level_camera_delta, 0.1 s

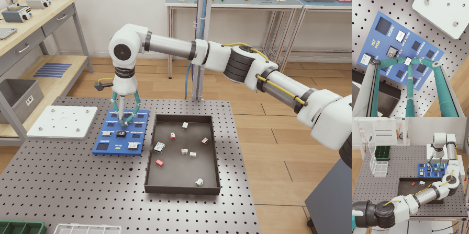R -185 557 591, -15 99 0, 4 0 100, 13, tips 0 -21 199, 8 4 200, -8 4 200. Base. Camera 1482, 0 67 74, 100 -1 0

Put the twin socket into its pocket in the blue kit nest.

R500501500500500500502t500497500i502501500m498501500 B500500500
